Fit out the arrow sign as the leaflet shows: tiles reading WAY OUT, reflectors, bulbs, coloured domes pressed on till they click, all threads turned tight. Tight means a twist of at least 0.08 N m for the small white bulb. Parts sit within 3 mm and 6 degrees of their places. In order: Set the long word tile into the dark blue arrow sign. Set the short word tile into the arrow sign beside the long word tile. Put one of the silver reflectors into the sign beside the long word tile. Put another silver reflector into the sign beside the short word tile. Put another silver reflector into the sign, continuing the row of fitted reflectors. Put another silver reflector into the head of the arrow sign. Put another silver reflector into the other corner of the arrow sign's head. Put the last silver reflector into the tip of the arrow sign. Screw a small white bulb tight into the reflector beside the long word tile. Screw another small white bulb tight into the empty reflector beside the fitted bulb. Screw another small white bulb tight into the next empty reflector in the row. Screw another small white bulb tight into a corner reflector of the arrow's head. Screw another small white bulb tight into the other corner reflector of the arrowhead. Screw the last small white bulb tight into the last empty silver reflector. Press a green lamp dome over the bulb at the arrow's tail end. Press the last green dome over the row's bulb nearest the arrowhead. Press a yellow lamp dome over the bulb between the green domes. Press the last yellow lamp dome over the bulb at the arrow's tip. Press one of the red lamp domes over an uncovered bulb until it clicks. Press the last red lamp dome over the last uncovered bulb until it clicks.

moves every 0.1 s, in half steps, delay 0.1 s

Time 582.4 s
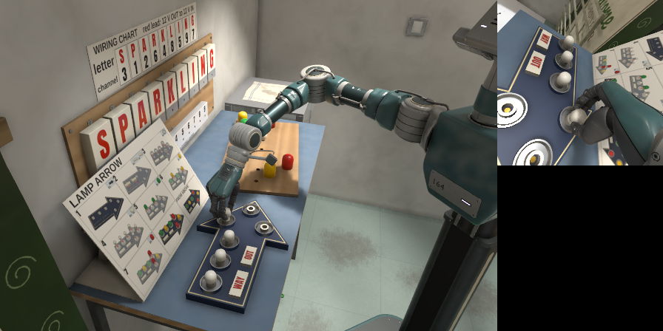C533 R491673454500600500438500422019t515531623i524564625m505565625r490541557l479541552e558604529

R504502496500566500500r499501499l500501499
R504502496500570500500
R504502496500578500500
R504502496500586500500
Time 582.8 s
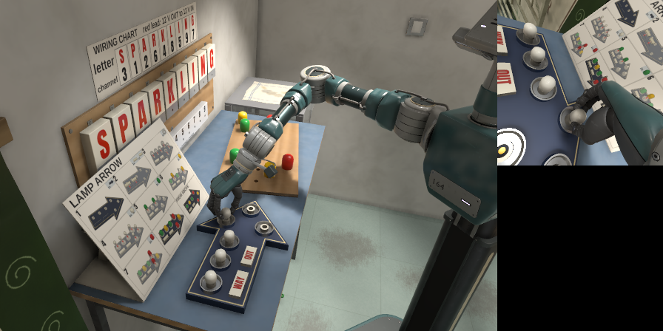C533 R491673454500600500408500461019t515531623i524564625m505565625r490542556l478542551e558604529

R502502496500596500500e460500461
R502502496500606500500
R502500496500614498500
R500502496500616498500e443508420
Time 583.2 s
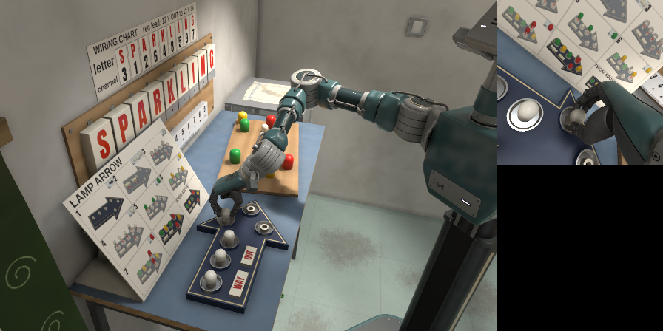C533 R490673454500600499405500531019t515531623i524565625m505565625r490542556l478542551e549604520

R500502496502616498500
R502500496502616498500e457508421
R502500496502590498500
R502500498502546500500
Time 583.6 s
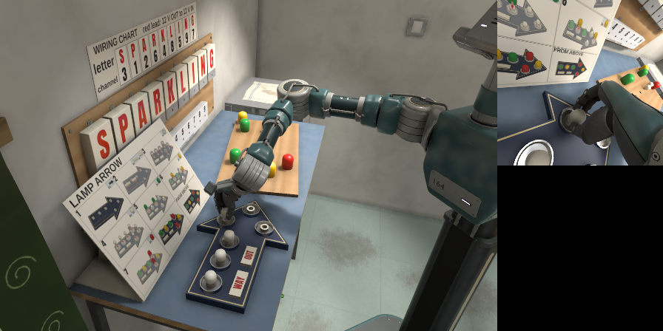C533 R490673454500600499458501591019t516530624i524564625m505564625r490542556l478542551e538606502

Rt500517495r500501499
R504500498
hold
R504500498500498500500t500509497i499495498m500496498
R502500498500494500500t501500500i500499500m500499500
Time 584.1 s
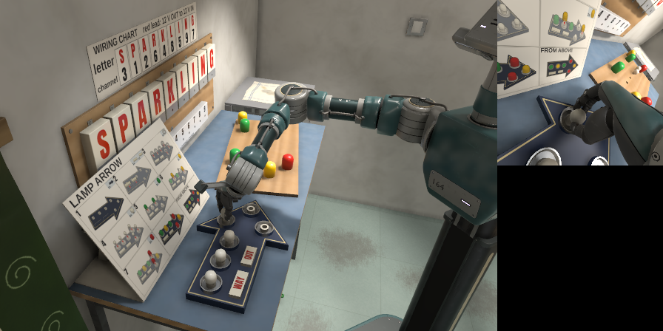C533 R490673454500600500469500595019t515530624i524564625m505564625r490543556l478542551e536607498

R502500498500492500500t500499500i500501500m500501500
Rt500499500i500502500m500502500
R502502498500474500500t500498500i500502500m500502500
R502502498500432500500t500497500i500502500m500502500
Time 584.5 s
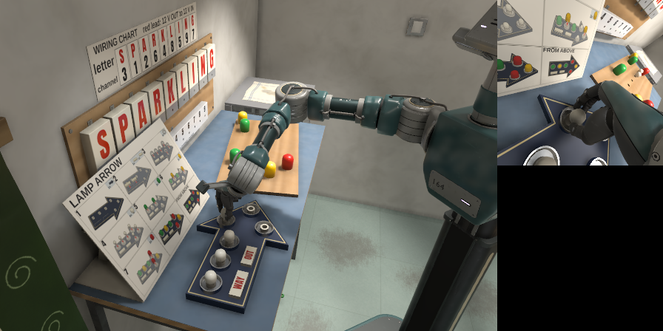C533 R490673454500600500464500593024t516528624i524567625m505566625r490543556l478542551e536607499

R504500498500398500500t500495500i500505500m500505500r500499502l501498502
R504498498500386502500t499495500m501505500r500498506l501498503e556486596
R504498500502386502500m501503500r500499505l500498505
R504498500500386502500
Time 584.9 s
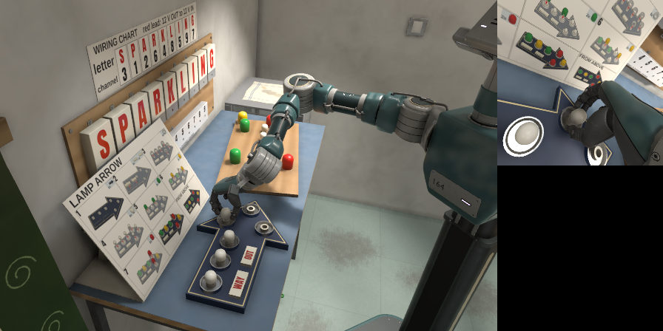C533 R490674454501600500411501546034t515523624i524571625m506572625r490541560l479540554e543605512

R504500500500390502500r500500502
R502500500500400502500r500500502l501500502e558492564
R502500500500410502500r500500502
R500498500498420502500r500500502l501500502
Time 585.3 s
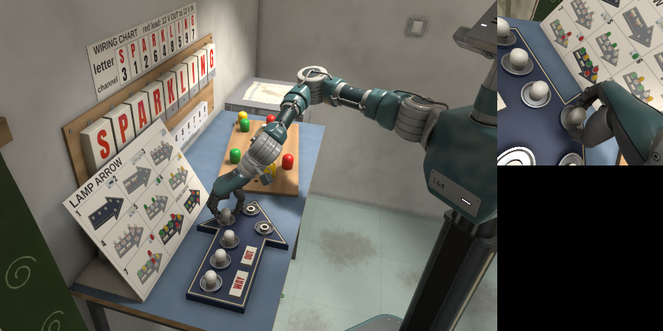C533 R491674454501600501404501473035t515522624i524572625m506572625r490541563l479539557e555604526

R498500500498428500500r500500502l500500502
R498500500498432500500r500500502
R498500498500434500500
R498500498500434502500r500499501
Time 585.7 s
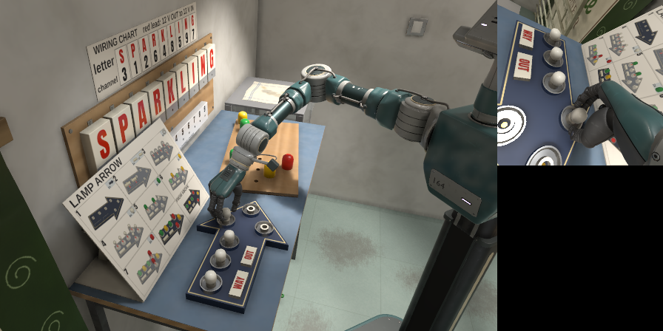C533 R491674455501600500431501428035t515522624i524572625m506572625r490541565l478539559e559603530

R500500498500432502500e485500489
R502500500500430500500
R502498496500420500500
R502500496500408500500e457508455
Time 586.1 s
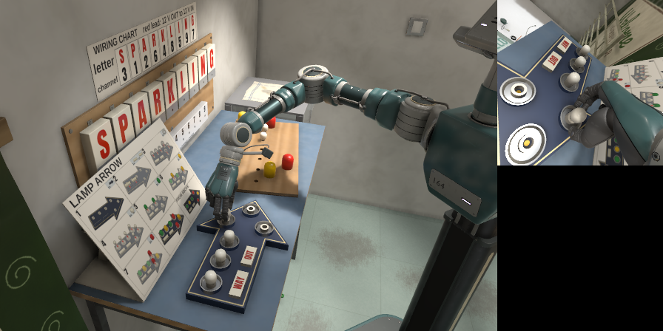C533 R491673455500600501474501403035t515522624i524572625m506572625r490540566l478539560e556603527

R500502496500398500500
R500500496500390500500
R502502496502386500500e438510406
R502500496502386500500
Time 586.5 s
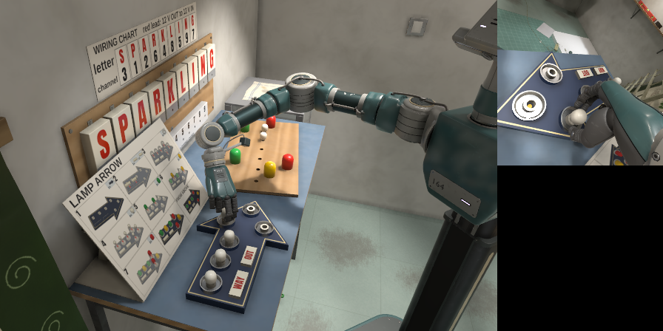C533 R490673455500600499547499412035t515522624i524572625m506572625r490540566l478539560e545605514

R500498496504386500500
R502502498504386500500i500499500
R502500500504420500500t500506500i500493500m500494500e476502434
R502500500504470500500t500511500i500488500m500489500
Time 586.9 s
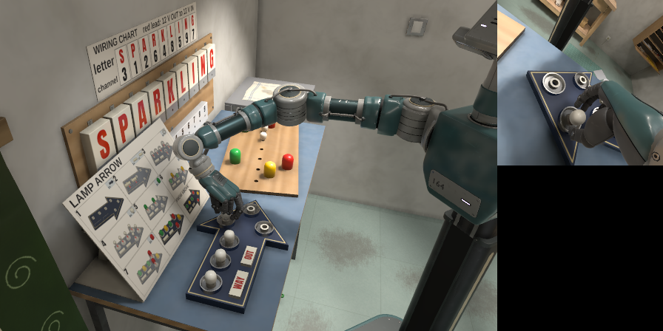C533 R490673454500600499596500472035t515522624i524571625m506572625r490540566l478539560e535607494

R502500502502530500500t500511500i500489500m500488500
R504502502500580500500t500505500i500497500m500495500e524504566
R504504502500606500500t501505498i499497498m500499498
R504504502500614500500t503513495i498494497m499495496r500500497l501500498e549500604
